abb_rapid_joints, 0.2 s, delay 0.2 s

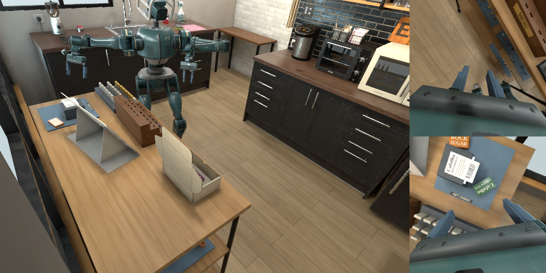R joints 103 123 -85 122 81 -90 32, 244 -565 205, 28 -20 -94, -57 -82 1, 110. L joints 97 49 -88 123 79 -78 51, 443 133 200, 37 -17 -91, -42 -91 0, 40. Torso joints 369. Base. Camera 1913 -287 875, -75 29 -60, 32 95 7
T_ROB_R: MoveAbsJ [102.5,123.2,-84.8,122.3,81.3,-90.3,32.0], vmax, fine, tool0;
T_ROB_R: g_MoveTo 110.0;
T_ROB_L: MoveAbsJ [96.5,49.3,-88.1,123.3,78.8,-77.9,50.6], vmax, fine, tool0;
T_ROB_L: g_MoveTo 40.4;
Set_torso [369.0];
Set_base [0.0,0.0,0.0];

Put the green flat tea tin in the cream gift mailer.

T_ROB_R: MoveAbsJ [101.8,123.9,-88.3,120.4,80.3,-85.9,27.6], vmax, fine, tool0;
T_ROB_L: MoveAbsJ [96.6,49.2,-88.1,123.2,78.8,-77.9,50.6], vmax, fine, tool0;
Set_base [0.4,0.2,0.0];
